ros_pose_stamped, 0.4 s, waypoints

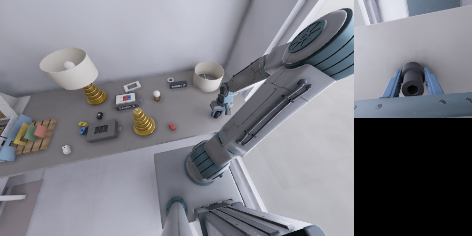R 342 -202 18, -1 0 -100, 8 100 0, 41. Base. Head -12 59. Camera -10 135 657, 51 -11 -85, -21 -98 0
pose: {position: {x: 0.3422, y: -0.2022, z: 0.0179}, orientation: {x: -0.040, y: -0.999, z: 0.000, w: 0.003}}
gripper: {position: 0.0410}
base: {forward: 0.0000, left: 0.0000, turn_left: 0.000}
head: {pan: -0.216, tilt: 1.024}

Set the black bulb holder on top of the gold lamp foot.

pose: {position: {x: 0.3453, y: -0.1845, z: 0.0647}, orientation: {x: 0.042, y: -0.999, z: 0.000, w: 0.001}}
gripper: {position: 0.0373}
head: {pan: -0.218, tilt: 1.021}
